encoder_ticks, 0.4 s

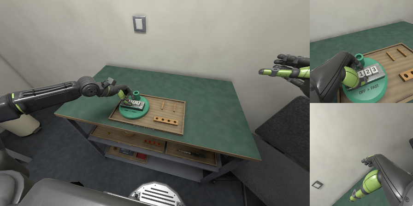R joints 24 59 10 140 -134 68 -63, 455 -258 357, 67 72 -18, 73 -68 3, 96, tips 15 -12 123, 21 106 124, 4 106 125, -13 107 122, -28 104 102. L joints 78 72 -89 112 78 -35 51, 487 227 78, -1 -51 -86, -100 4 -1, 13, tips 17 -28 124, 15 -68 125, 6 -43 74, -10 -40 66, -21 -39 59. Torso joints 407. Base. Camera 94 16 516, 67 14 -73, 20 -98 0
2319,2714,2163,3644,518,2823,1328,96,15,-12,123,21,106,124,4,106,125,-13,107,122,-28,104,102,2938,2867,1031,3318,2931,1652,2626,13,17,-28,124,15,-68,125,6,-43,74,-10,-40,66,-21,-39,59,407,0,0,2048

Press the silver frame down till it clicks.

2326,2717,2163,3644,523,2827,1331,96,15,-12,123,21,106,124,4,106,125,-13,107,122,-28,104,102,2978,2869,994,3334,2919,1645,2654,21,12,-21,125,14,-69,126,6,-44,73,-10,-40,66,-21,-39,59,405,0,0,2047
